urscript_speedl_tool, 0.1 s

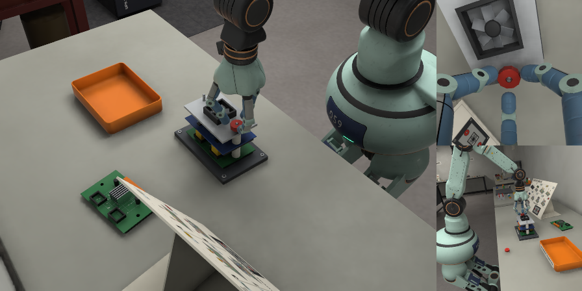R 36 607 687, -1 100 0, 99 1 -16, 30, tips 0 -23 146, 21 11 146, -20 11 146. Base. Camera 732, 0 70 71, 100 0 0

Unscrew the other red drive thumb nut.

speedl(in_tool([0.000, 0.000, 0.000, 0.00, 0.05, 2.16]), a=5)
rq_move(199)
set_thumb([0.000, 0.000, 0.000])
set_index([0.000, 0.000, 0.000])
set_middle([0.000, 0.000, 0.000])
set_base([0.000, 0.000, 0.00])
